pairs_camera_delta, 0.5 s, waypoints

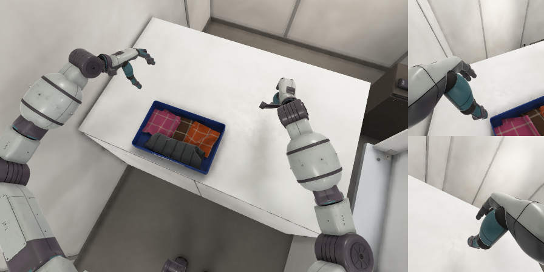R 314 -177 1001, -3 6 100, 36 -93 6, 37, tips 21 18 153, 22 98 155, 8 54 93. L -257 -272 989, 40 35 85, -38 90 -19, 100, tips 21 3 153, 30 -118 155, 6 -118 155. Base. Camera 1847, -4 -36 -93

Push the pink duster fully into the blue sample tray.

R: position x=+0 y=+0 z=+0 grip=+1 thumb thumb_x=+0 thumb_y=+0 thumb_z=+0 index index_x=+0 index_y=+0 index_z=+0 middle middle_x=+0 middle_y=+0 middle_z=-1 | L: position x=+0 y=+0 z=+1 rotation rx=+0.2 ry=-0.8 rz=+0.0 grip=-32 thumb thumb_x=+74 thumb_y=-92 thumb_z=-36 index index_x=+6 index_y=-48 index_z=-24 middle middle_x=+0 middle_y=-52 middle_z=-12 | base forward=+0 left=+0 turn_left=+0.0
